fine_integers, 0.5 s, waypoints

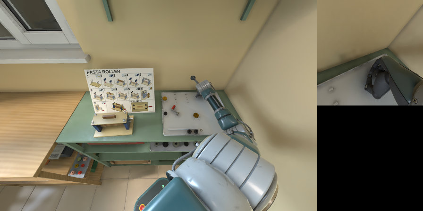R 377 -685 11, 23 -2 -97, -8 -100 0, 4, tips 18 33 107, 19 58 108, 6 45 65, -10 42 58, -22 42 52. Base. Head -39 50. Camera 112 -55 618, 50 -40 -77, -63 -78 0
37715,-68470,1144,31038,-1207,3694,361,1761,3298,10670,1859,5837,10794,647,4481,6466,-1014,4187,5771,-2184,4168,5183,0,0,0,-6801,8744

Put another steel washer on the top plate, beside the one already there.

37029,-58265,6969,31332,2432,3648,87,1767,3633,10501,1889,5418,10579,649,4490,6467,-1020,4191,5771,-2139,4128,5252,26,28,-7,-6793,8742
